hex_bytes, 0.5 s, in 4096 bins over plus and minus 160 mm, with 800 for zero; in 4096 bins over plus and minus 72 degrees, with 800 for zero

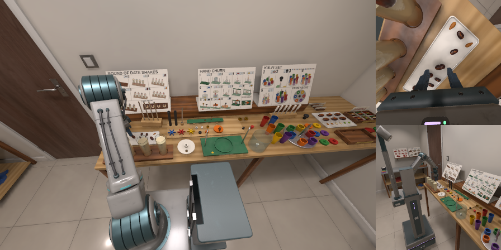R -392 657 557, 5 100 3, -69 2 72, 44. Base. Head -95 47. Camera 736, 0 73 69, 100 0 0

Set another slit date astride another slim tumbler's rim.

7798229167FF839779996800800800800800
